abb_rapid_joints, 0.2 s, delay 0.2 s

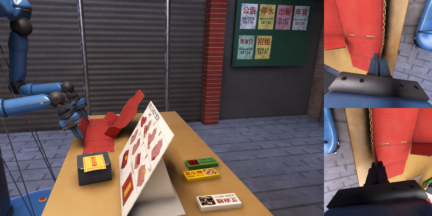R joints -8 -18 115 -2 -73 86, 414 -180 47, 41 1 -91, 89 20 41, 6. L joints -15 -19 115 -7 -74 97, 402 158 46, 41 1 -91, -90 15 -40, 6. Torso joints 721. Base. Camera 607 -1351 502, 19 95 -26, 98 -19 1
T_ROB_R: MoveAbsJ [-7.6,-17.7,114.7,-2.4,-72.9,85.8], vmax, fine, tool0;
T_ROB_R: g_MoveTo 6.3;
T_ROB_L: MoveAbsJ [-14.5,-18.6,115.3,-6.7,-73.7,96.7], vmax, fine, tool0;
T_ROB_L: g_MoveTo 6.4;
Set_torso [721.3];
Set_base [0.0,0.0,0.0];

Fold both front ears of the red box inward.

T_ROB_R: MoveAbsJ [-10.2,-13.6,113.4,-3.7,-75.8,53.8], vmax, fine, tool0;
T_ROB_R: g_MoveTo 0.4;
T_ROB_L: MoveAbsJ [-16.0,-14.4,113.9,-7.2,-76.4,63.4], vmax, fine, tool0;
T_ROB_L: g_MoveTo 0.0;
Set_base [0.1,-0.1,0.0];
